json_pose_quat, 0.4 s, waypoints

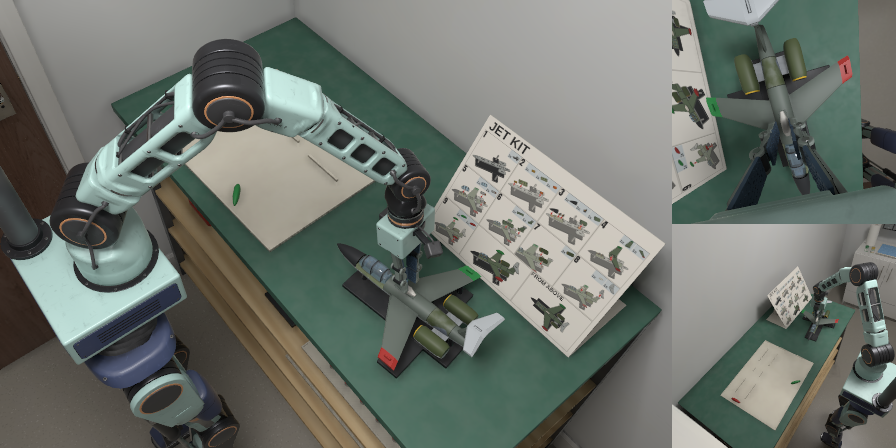R 464 -312 123, 2 -13 -99, -99 -14 -1, 20. Base. Camera -74 -754 1203, 38 47 -80, 78 -62 0
{"arm": {"position": [0.464, -0.312, 0.123], "rotation": [0.041, 0.753, -0.655, 0.052], "gripper": 0.020}, "base": [0.000, 0.000, 0.000]}

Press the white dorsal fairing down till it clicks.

{"arm": {"position": [0.469, -0.320, 0.128], "rotation": [-0.002, 0.752, -0.657, 0.044]}}
